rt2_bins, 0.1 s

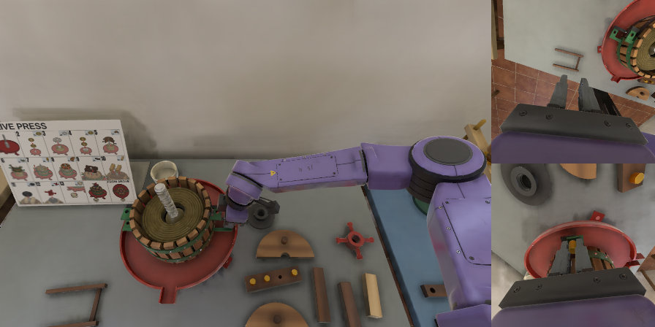R 408 47 133, 0 24 -97, -100 0 0, 15. L 270 461 362, 0 0 -100, 17 -99 0, 24. Base. Head 0 52. Camera 125 0 754, 62 0 -79, 0 -100 0

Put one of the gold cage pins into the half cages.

0 128 128 127 128 128 128 255 128 128 128 128 128 128 189 128 128 128 128 128
